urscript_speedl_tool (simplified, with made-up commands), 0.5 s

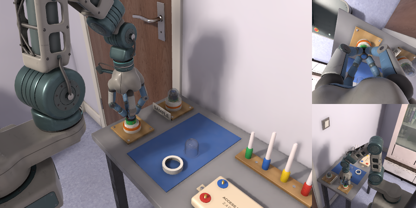R -109 513 716, 0 100 0, 95 0 31, 19, tips 0 -18 157, 18 0 157, 0 20 157, -20 0 157. Camera 591, -2 56 83, 100 4 0

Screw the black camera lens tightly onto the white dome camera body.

speedl(in_tool([0.001, 0.004, 0.001, 0.00, 0.00, 2.05]), a=5)
rq_move(249)
set_thumb([-0.002, -0.001, 0.001])
set_index([0.003, 0.000, 0.001])
set_middle([0.000, 0.000, -0.002])
set_ring([0.000, 0.000, 0.000])
